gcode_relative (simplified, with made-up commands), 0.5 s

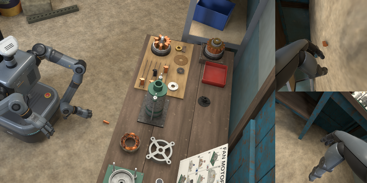R 478 -288 645, 0 0 -100, 100 0 0, 96, tips 17 -13 122, 29 106 123, 6 107 125, -18 107 121. L 438 209 76, 12 74 -66, -99 14 -2, 15, tips 17 -24 124, 25 -68 125, 6 -44 75, -13 -41 67. Base. Camera 1232 -872 2143, -21 56 -80, 91 41 5

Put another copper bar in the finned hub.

T2 G91 G1 X24.0 Y3.0 Z-4.0 A-0.6 B-0.4 C-3.8 S14.5
M100 (base) 0.0 0.0 0.1
